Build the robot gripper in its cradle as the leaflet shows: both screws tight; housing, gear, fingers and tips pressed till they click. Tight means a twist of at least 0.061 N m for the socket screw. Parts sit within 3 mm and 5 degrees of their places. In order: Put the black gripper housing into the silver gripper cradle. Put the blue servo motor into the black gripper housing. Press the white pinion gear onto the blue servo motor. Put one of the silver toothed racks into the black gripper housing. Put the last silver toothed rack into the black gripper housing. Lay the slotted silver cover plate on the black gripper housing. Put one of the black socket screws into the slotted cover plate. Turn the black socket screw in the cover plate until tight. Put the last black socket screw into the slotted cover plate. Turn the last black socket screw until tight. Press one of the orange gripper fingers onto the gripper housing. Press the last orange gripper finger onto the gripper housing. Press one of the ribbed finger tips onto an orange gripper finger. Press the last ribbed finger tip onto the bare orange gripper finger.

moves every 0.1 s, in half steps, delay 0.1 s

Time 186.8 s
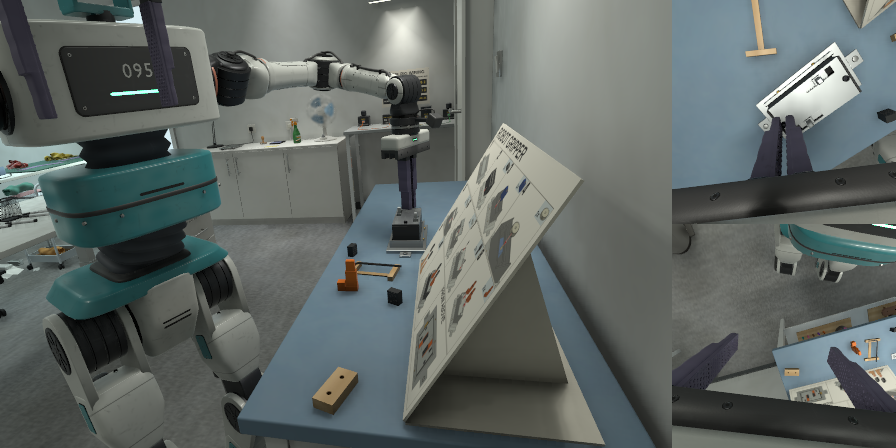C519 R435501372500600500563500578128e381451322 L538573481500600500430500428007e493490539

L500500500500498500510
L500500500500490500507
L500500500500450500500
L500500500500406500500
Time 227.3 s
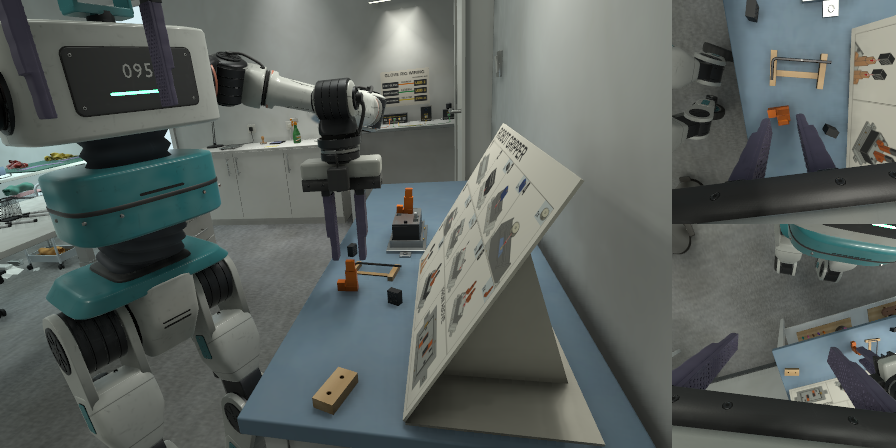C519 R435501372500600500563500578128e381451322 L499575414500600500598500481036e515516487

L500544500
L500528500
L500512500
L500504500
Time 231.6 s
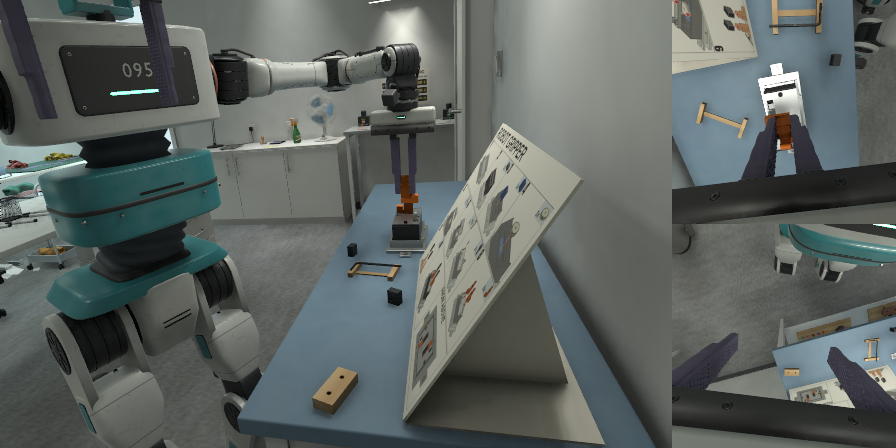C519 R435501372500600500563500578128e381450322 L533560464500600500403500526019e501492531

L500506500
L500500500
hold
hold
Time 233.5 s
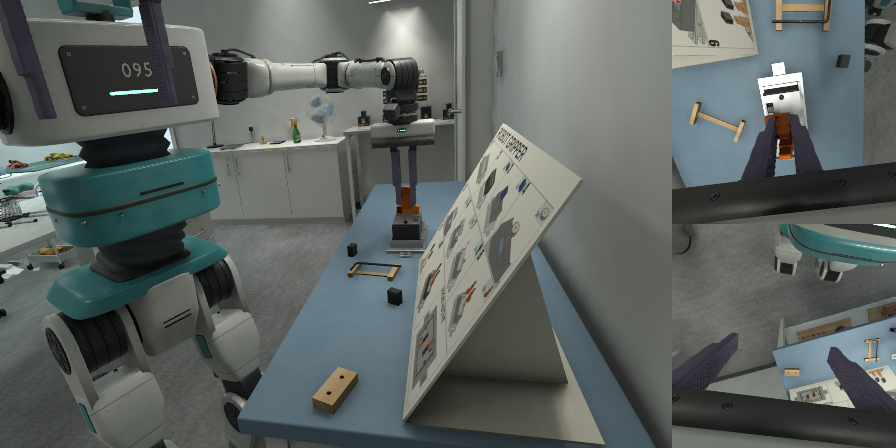C519 R435501372500600500563500578128e381450322 L533566464500600500403500524019e501493531

hold
L500500498
L501498498
hold
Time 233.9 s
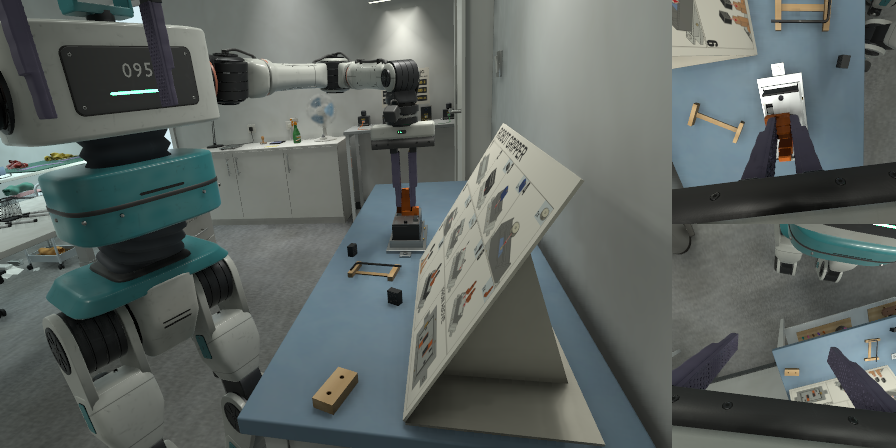C519 R435501372500600500563500578128e381450322 L533566464500600500403500524019e501493531

L500500502
L499500504
L499500502
L498500499
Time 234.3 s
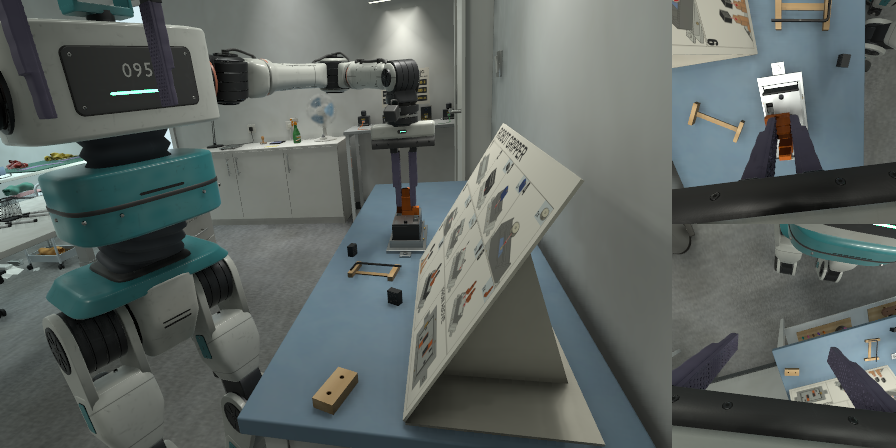C519 R435501372500600500563500578128e381450322 L533566464500600500403500524019e501493531

hold
hold
L502500500
hold
hold
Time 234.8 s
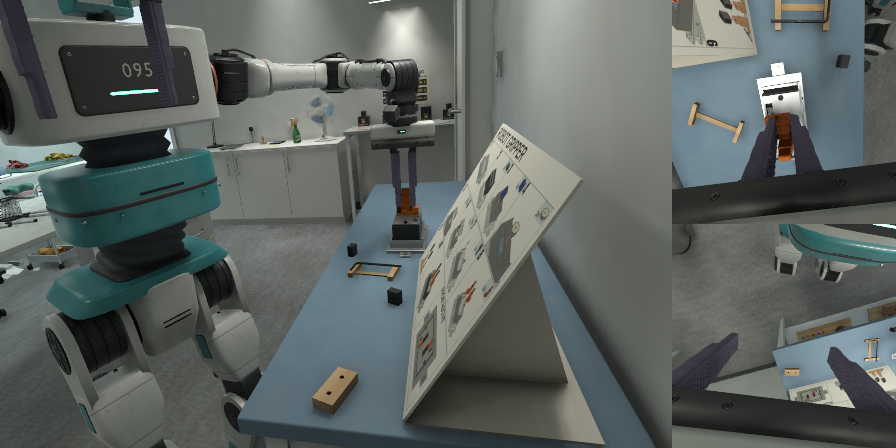C519 R435501372500600500563500578128e381450322 L533566464500600500403500524019e501493531

hold
L500510500
L500520500
L500524500
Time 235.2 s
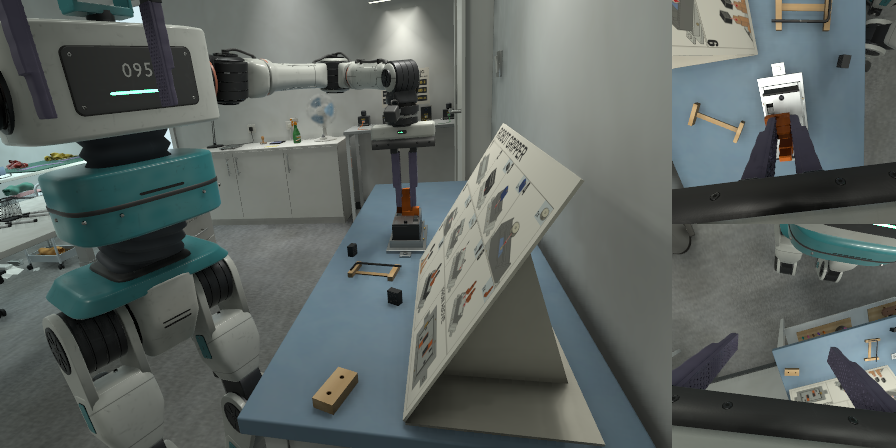C519 R435501372500600500563500578128e381450322 L533568464500600500403500524019e501493531

L500522500
L500524500
hold
hold
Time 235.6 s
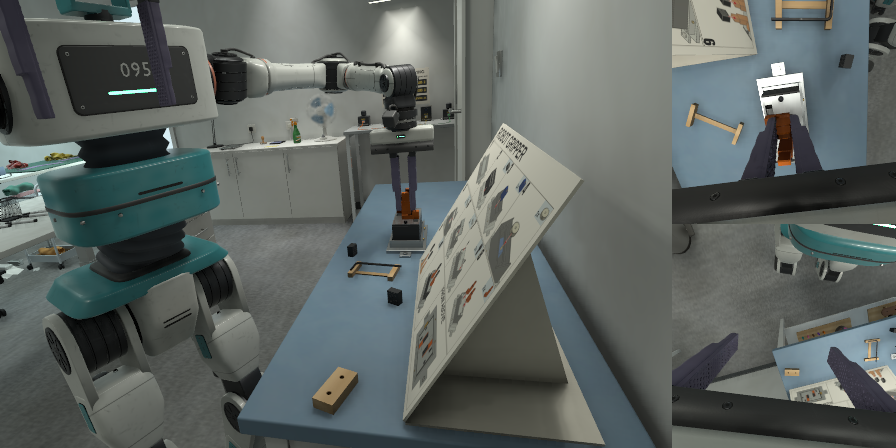C519 R434501372500600500563500578128e381450322 L533568464501600500403501524019e501493531

L500514502
L500504502
L500500500
L500496500
hold
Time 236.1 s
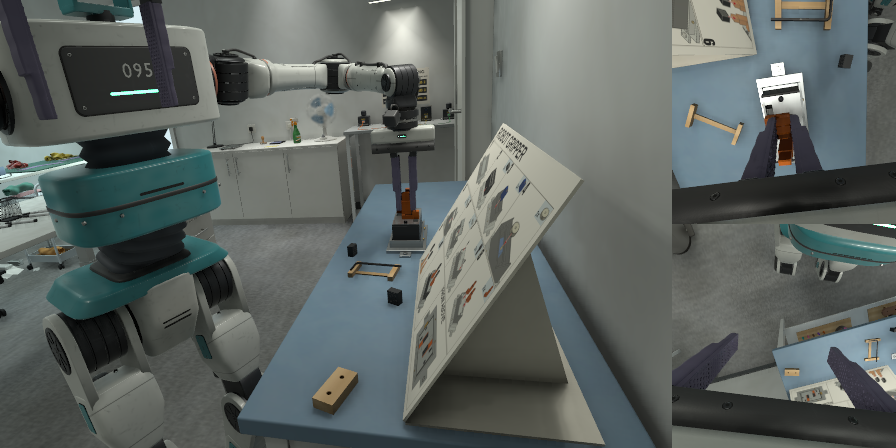C519 R435501372500600500563500578128e381451322 L533568464500600500403500524019e501493531

hold
hold
hold
L500498500500500500518
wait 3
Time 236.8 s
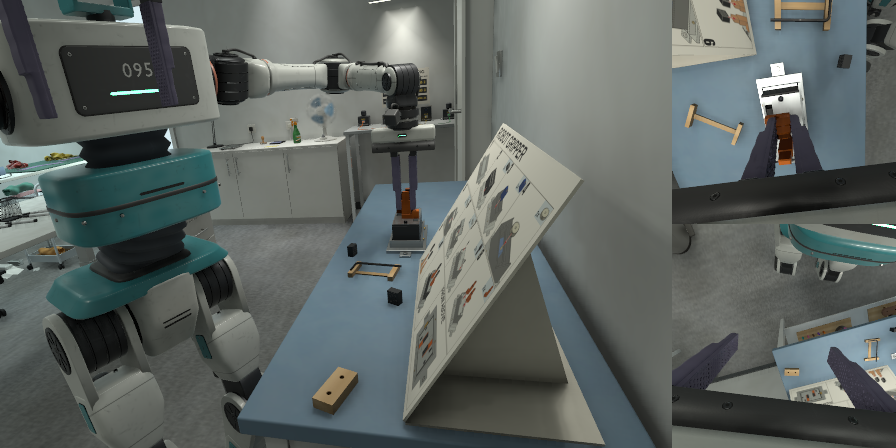C519 R435501372500600500563500578128e381450322 L533568464500600500403500524019e501493531

hold
hold
hold
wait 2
L500488500
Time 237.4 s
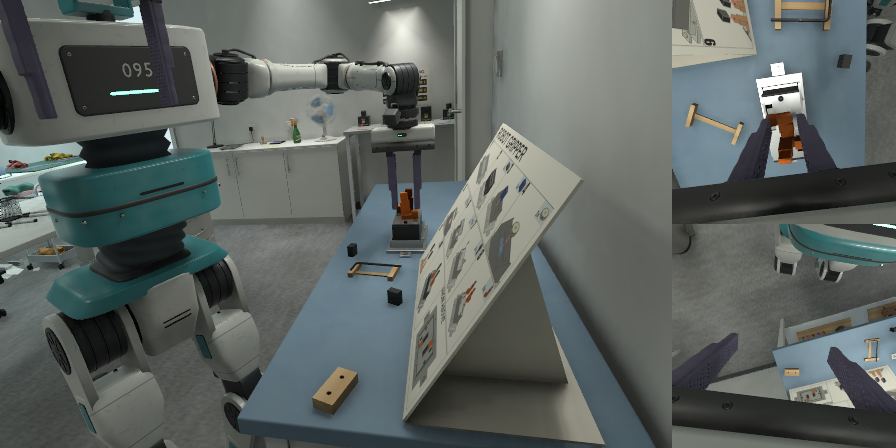C519 R435501372500600500563500578128e381450322 L533568464500600500403500524037e501493531

L500474500
L496452499500504500500
L486438495500512500500
L467454490500532500500
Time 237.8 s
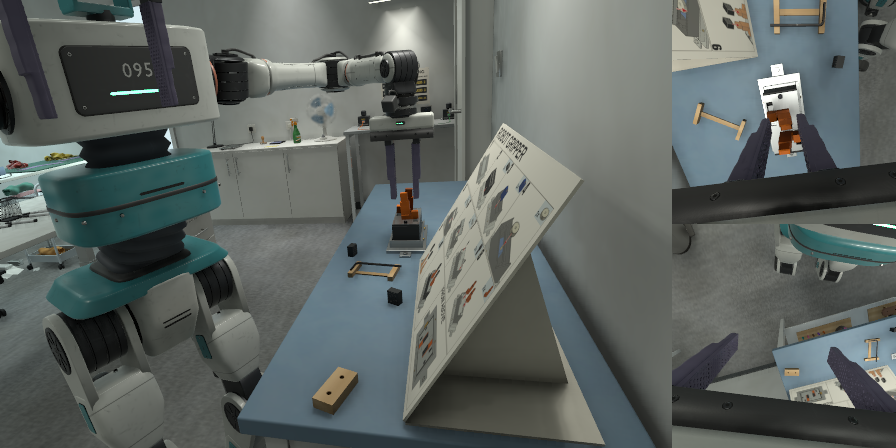C519 R435501372500600500563500578128e381450322 L532558463500600500404500528037e501492532

L446480482500554500500
L442494481500562500500
L444500483500564502500
L449502484500564502500
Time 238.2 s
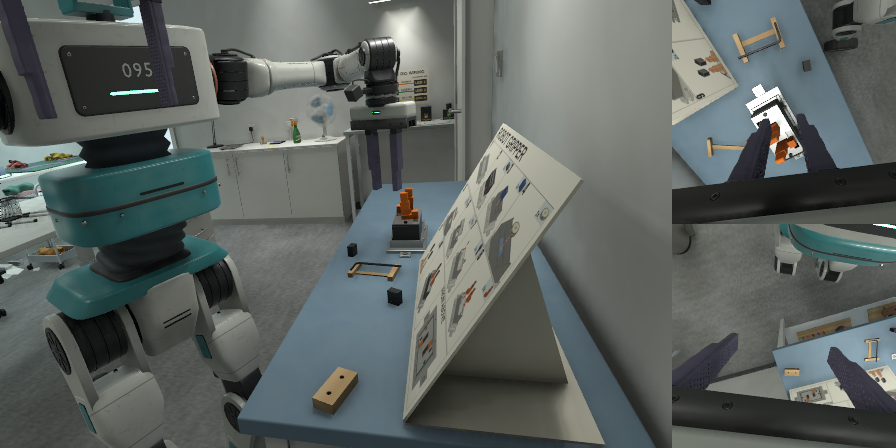C519 R435501372500600500563500578128e381450322 L521555460501600500422501562037e500492532

L451504483500562502500
L455510484500562500500
L457516486500562500500
L460522487500562502500
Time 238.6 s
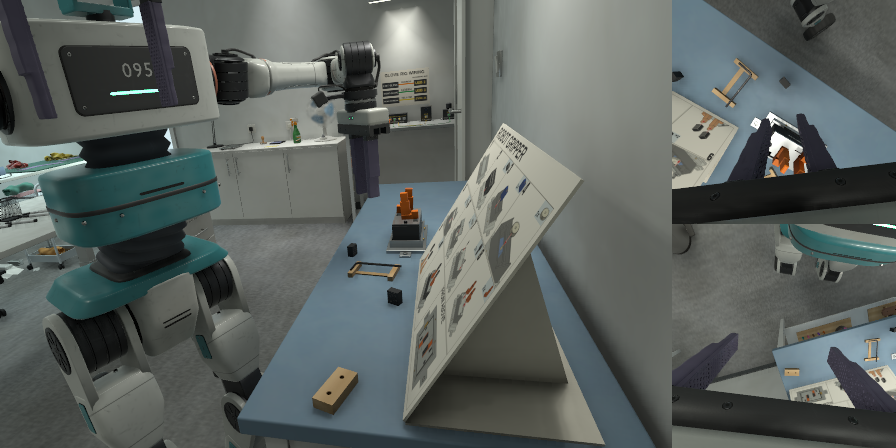C519 R435501372500600500563500578128e381450322 L511557457501600500460500592037e501492531

L466530488500564502500e509500494
L471538491500564500500
L476546494500562500500
L482554494500562500500
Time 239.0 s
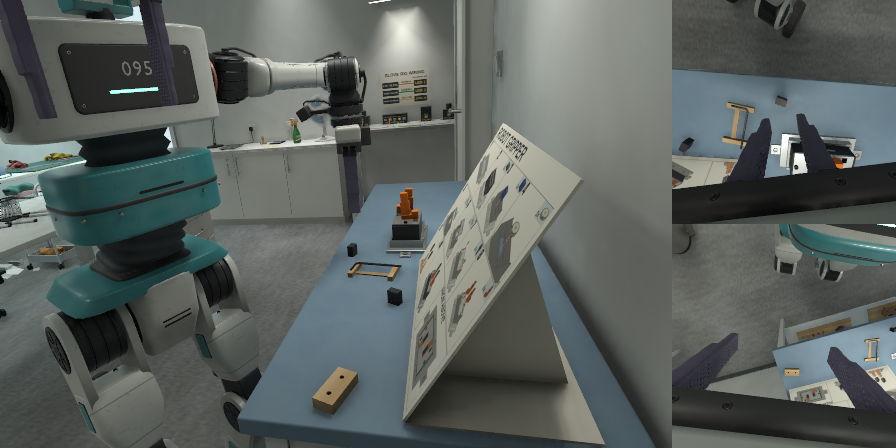C519 R435501372500600500563500578128e381450322 L503564454500600500508500600037e503493529

L488556495498560500500
L491550498500548500500
L496538501500534500500
L500522500
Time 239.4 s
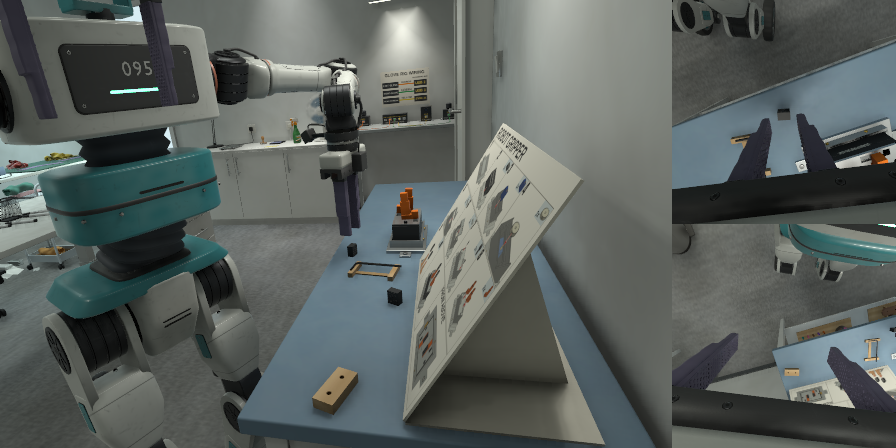C519 R435501372500600500563500578128e381450322 L501577454500600500549500587037e504496527

L500506500500504500500
L500500500
hold
L500502500
L500514500
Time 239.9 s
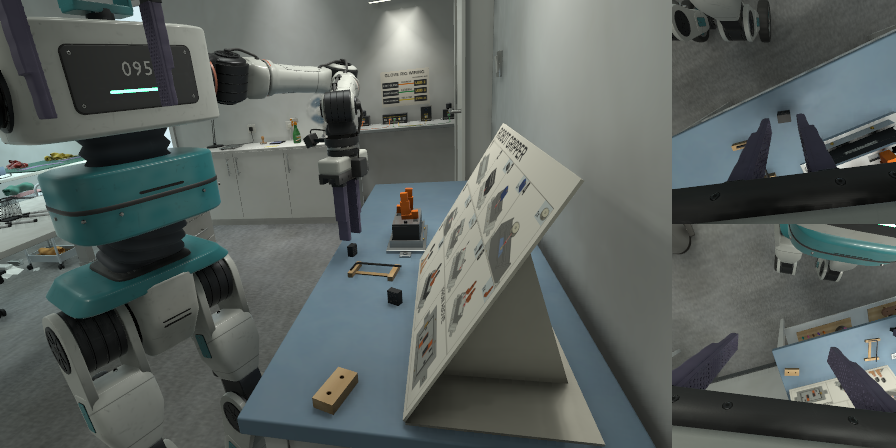C519 R435501372500600500563500578128e381450322 L501577454500600500551500586037e504497527

L500528500
L500538502
L500538500
L500526500e505502495
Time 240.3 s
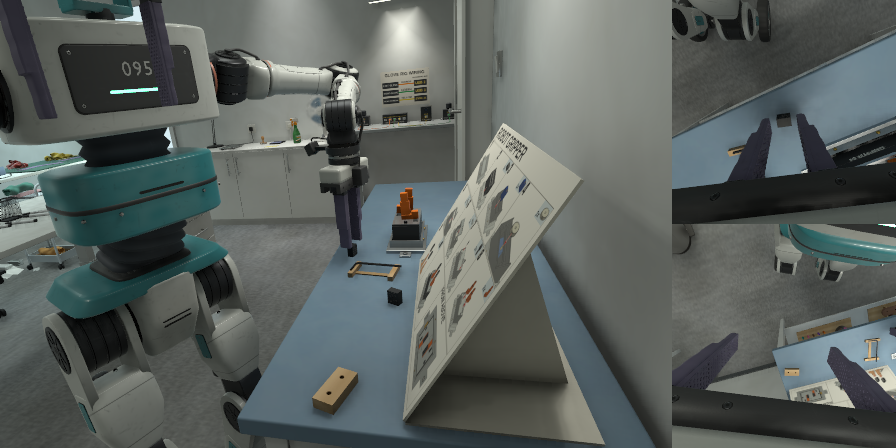C519 R435501372500600500563500578128e381450322 L501583454500600500551500586037e504498527

L500512500e503498497
Le500500500
hold
L500500500
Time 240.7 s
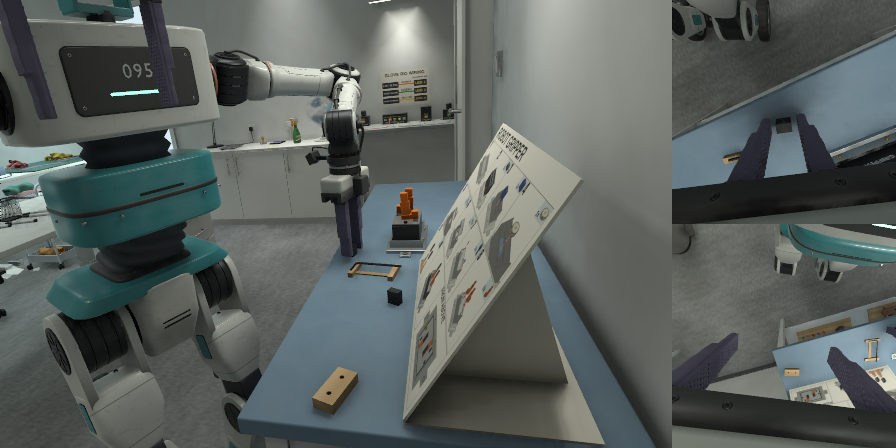C519 R435501372500600500563500578128e381450322 L501586454500600500551500586037e505499526

hold
L500502500500500500463
hold
L500500500
hold
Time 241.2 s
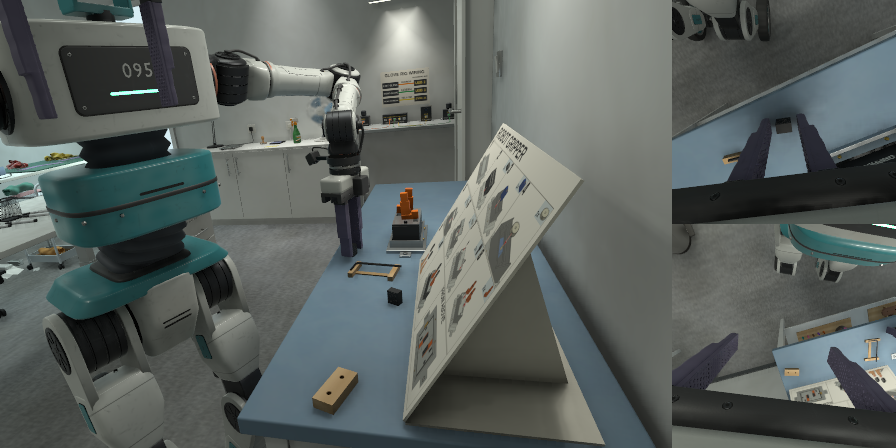C519 R435501372500600500563500578128e381450322 L501587454500600500550500586020e505499526

hold
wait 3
L500484500500494500500
L502464500500484500500
L502442501500464498500
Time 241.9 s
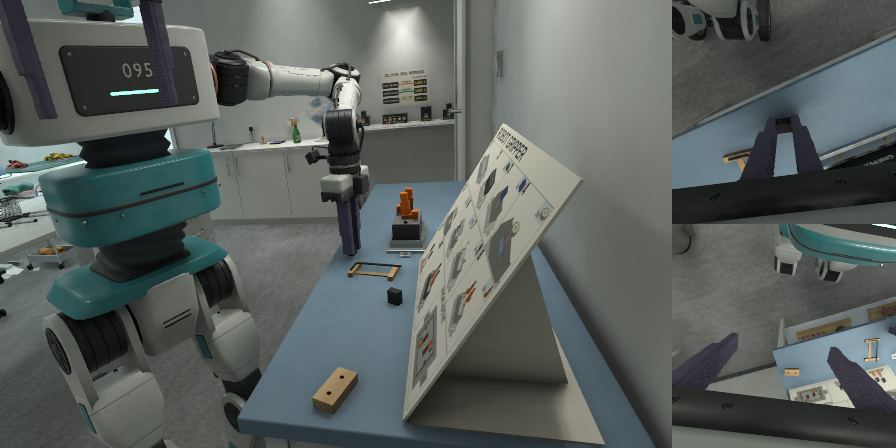C519 R435501372500600500563500578128e381450322 L501585454500600500549500587020e505498526

L504426501500444498500
L509426502500436500500
L511432503498434500500
L514438507498434499500
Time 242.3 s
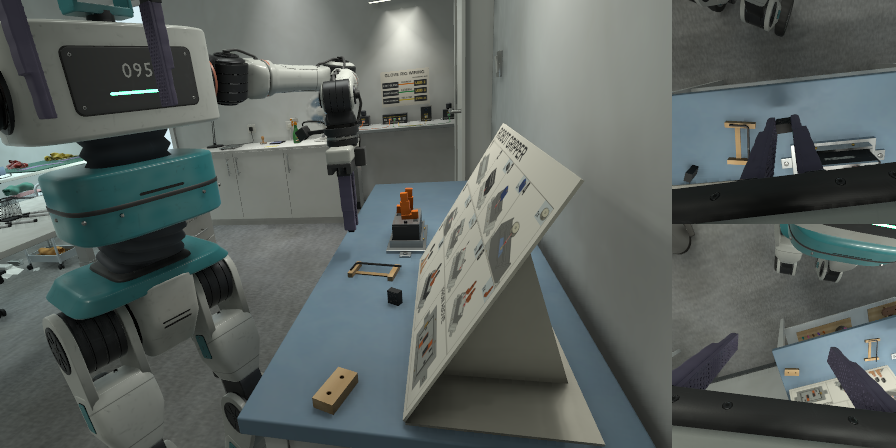C519 R435501372500600500563500578128e381450322 L503569454501600500507500600020e502494530

L518442508500436498500
L525446508500436500500
L531452511498434500500
L541462515498434500500
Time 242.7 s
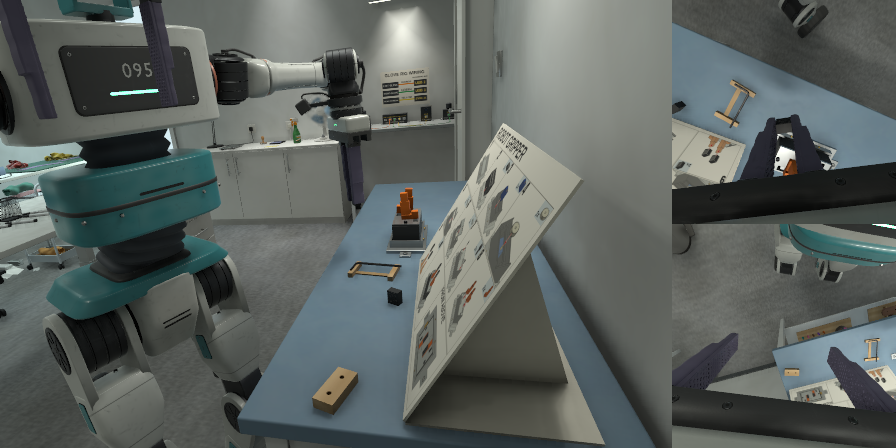C519 R435501372500600500563500578128e381450322 L507556456502600499458502591020e501492532

L549472517498434499500
L558484519498434499500
L563496524500436498500
L572504526500436498500
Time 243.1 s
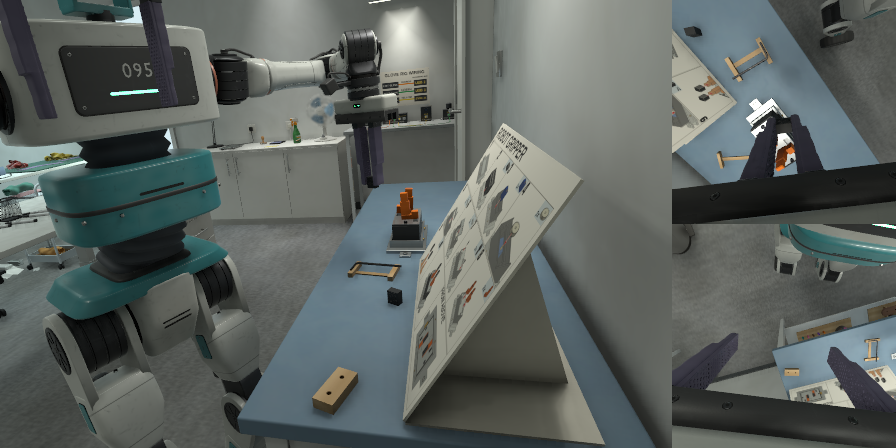C519 R435501372500600500563500578128e381450322 L517551459503600498423503564020e499491533

L574510525497440497500
L552516518497460497500
L523520509500480498500
L507514502
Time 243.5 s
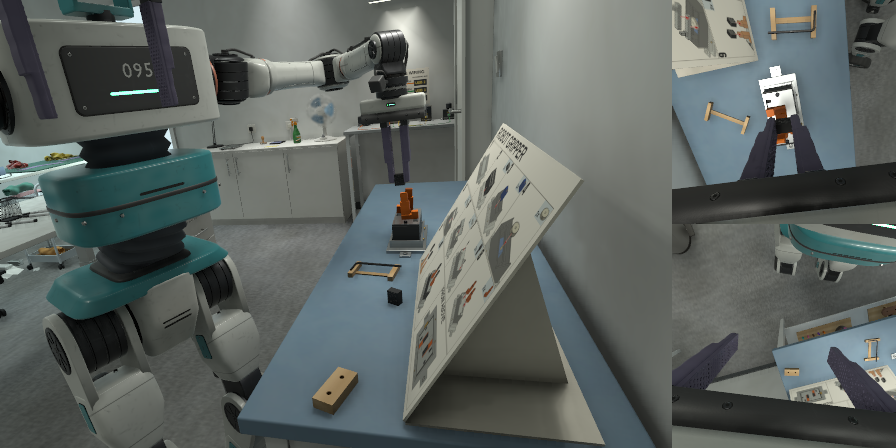C519 R435501372500600500563500578128e381450322 L531553464504600499404504527020e499491534

L502506500
hold
hold
L500502500
L500506498
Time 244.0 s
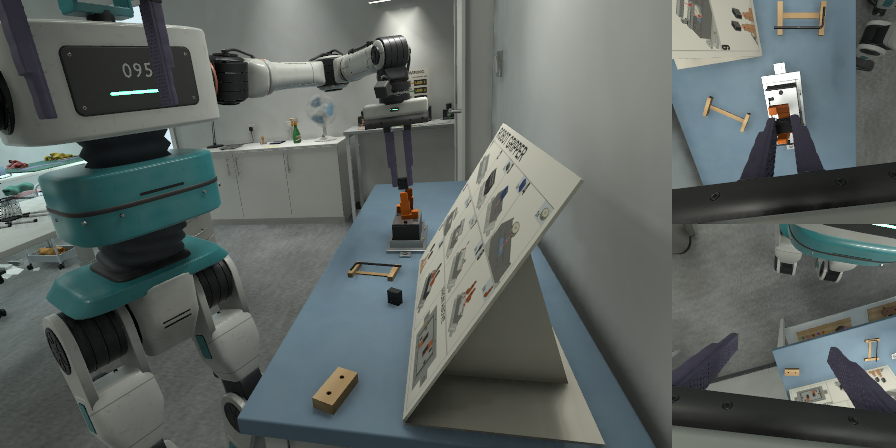C519 R435501372500600500563500578128e381450322 L532555464505600499403505524020e499492534

L500508498
L500508500
L500508500
L500508500
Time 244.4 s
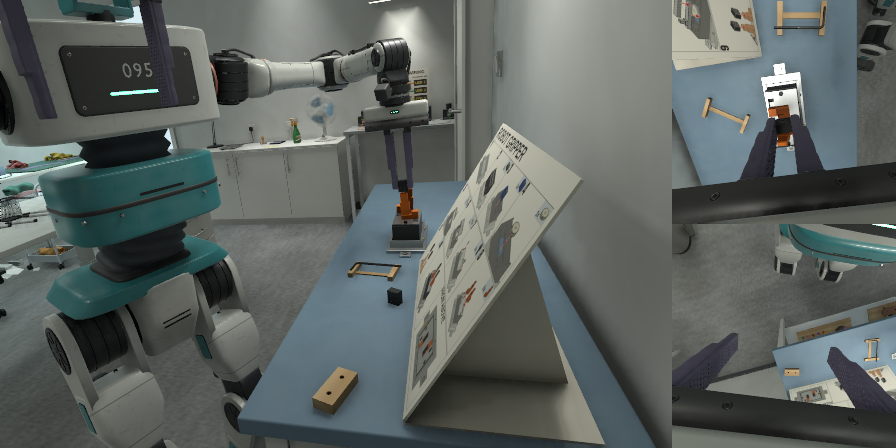C519 R435501372500600500563500578128e381450322 L532556464505600499403505524020e499492533

L500506500
L500506500
hold
hold
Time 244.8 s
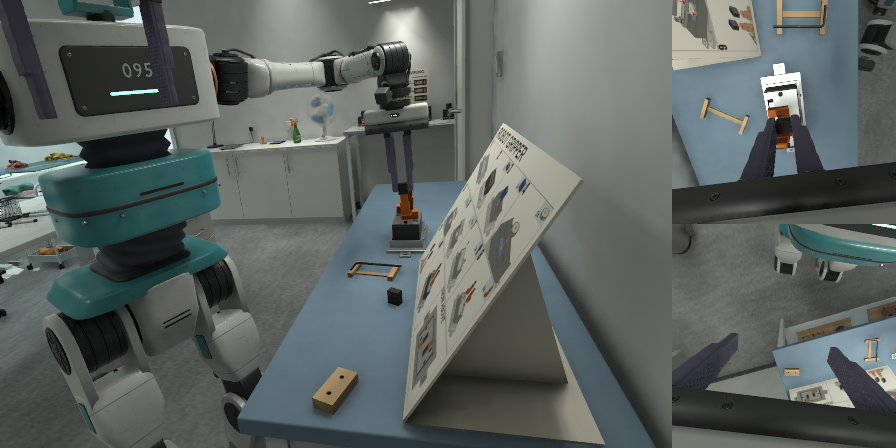C519 R435501372500600500563500578128e381450322 L532558464505600499403505524020e499492533

hold
L502508500
L502514500
L500518500
L500524500
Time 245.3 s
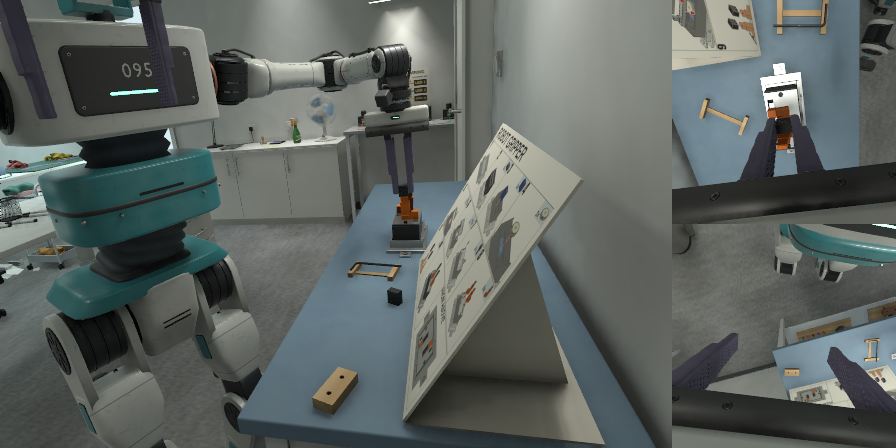C519 R435501372500600500563500578128e381450322 L532559464505600499403505524020e499492533

L502522500
L502524500
hold
L500514500
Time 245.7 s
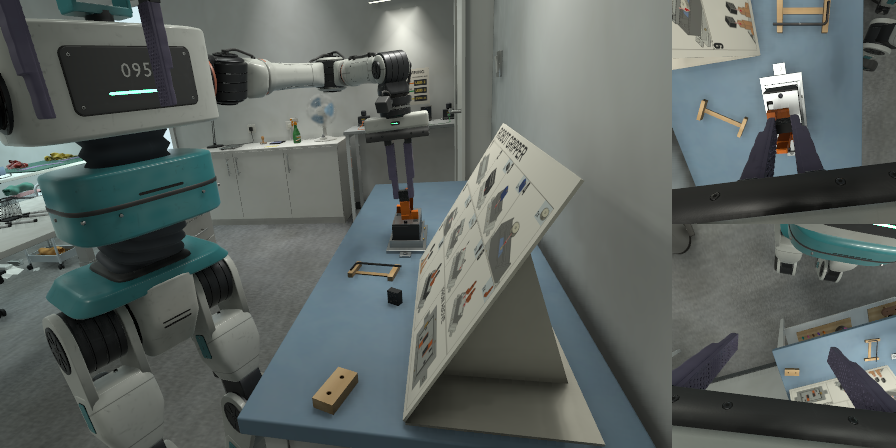C519 R435501372500600500563500578128e381450322 L532562464505600499403505524020e499492533

hold
hold
L500510500
L500504500
L500500500
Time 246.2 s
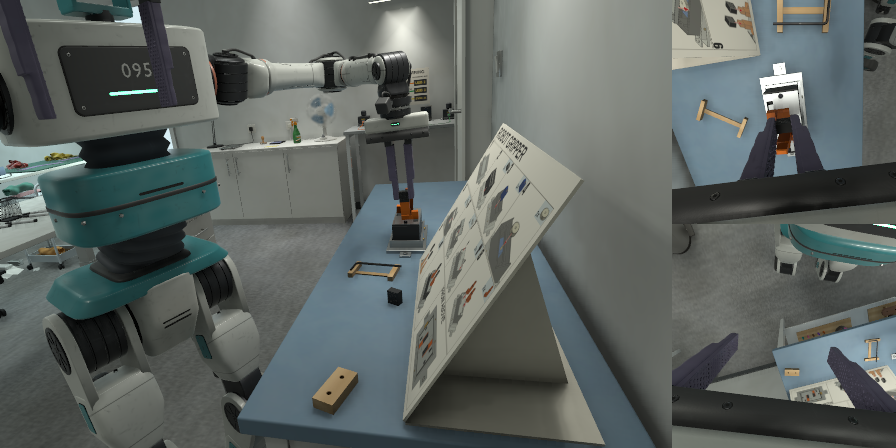C519 R435501372500600500563500578128e381451322 L532562464505600499403505524020e499492533

L500496500
hold
hold
L500498500500500498513
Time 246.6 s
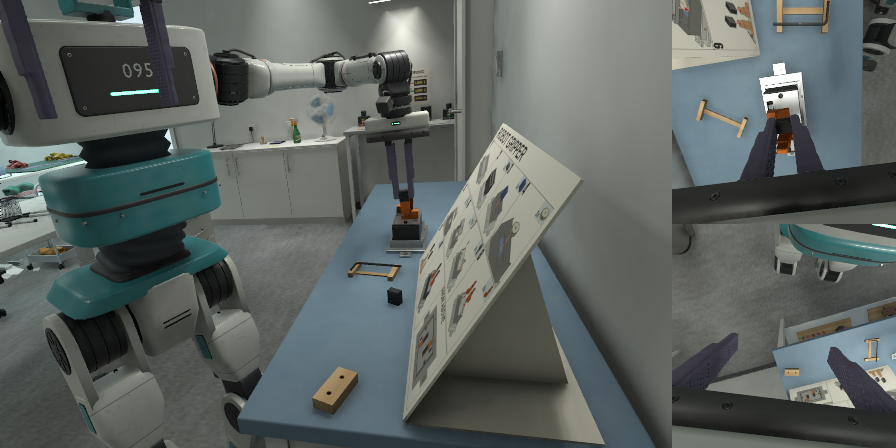C519 R435501372500600500563500578128e381450322 L532562464505600499403505524020e499492533

hold
hold
hold
hold
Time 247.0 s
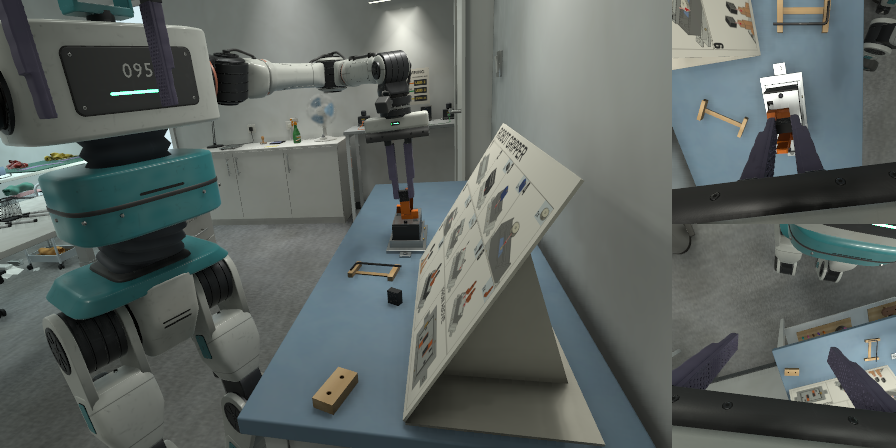C519 R435501372500600500563500578128e381450322 L532561464505600499403506524033e499492534

hold
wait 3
L500488500
L499474496500504502500
L492470469500518502500
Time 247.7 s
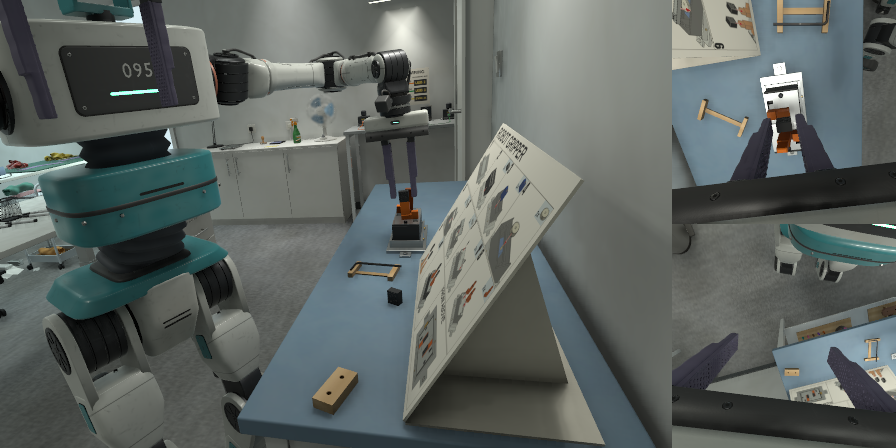C519 R435501372500600500563500578128e381450322 L532560464505600499403505524033e499492533

L485474438502536501500
L482484418502552501500
L480494410502562501500
L479498413502566501500
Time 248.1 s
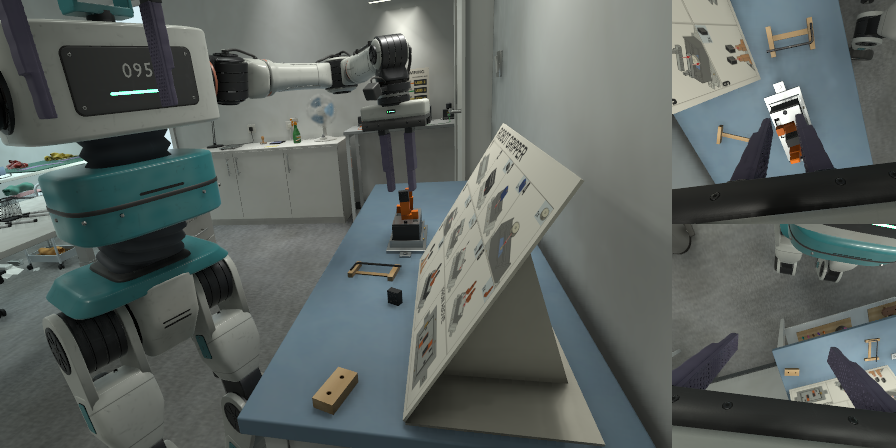C519 R435501372500600500563500578128e381450322 L530555452504600499412504548033e506494525

L480498418502568500500
L483500422502566500500e533502430
L484502424502566501500
L484504426502566501500
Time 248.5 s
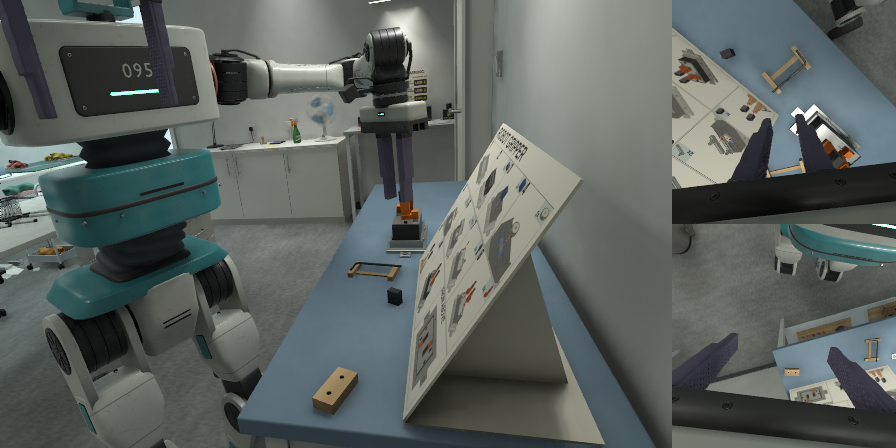C519 R435501372500600500563500578128e381451322 L525555434503600499447502585033e515496508

L482508426500566502500
L482512426500568500500
L483518428500568500500
L485530430500566500500
